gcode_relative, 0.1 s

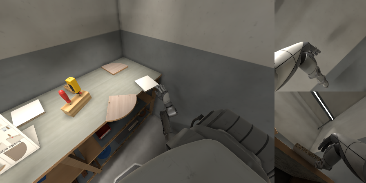R 532 -508 9, 100 2 0, 0 0 100, 45, tips 14 20 134, 25 81 135, 6 82 136, -11 82 131. L 642 497 472, 69 32 -65, -68 -2 -73, 104, tips 9 10 133, 25 -112 135, 7 -113 135, -11 -113 131. Base. Head -33 45. Camera 122 -43 592, 59 -38 -71, -54 -84 0

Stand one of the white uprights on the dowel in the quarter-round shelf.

T1 G91 G1 X12.0 Y-0.2 Z0.1 A0.0 B0.0 C0.0 S45.2
T2 G91 G1 X0.3 Y0.0 Z-0.1
